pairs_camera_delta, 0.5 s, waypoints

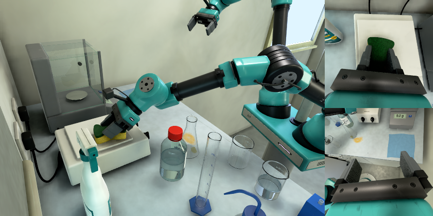R 173 -376 1009, -57 80 -19, -74 -40 55, 94. L -173 67 680, -74 66 8, -35 -49 79, 35. Camera 543, 4 -86 -51

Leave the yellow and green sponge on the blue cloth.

R: position x=+0 y=+0 z=+0 | L: position x=-6 y=-14 z=+26 rotation rx=+0.0 ry=+0.0 rz=-0.2 grip=-2
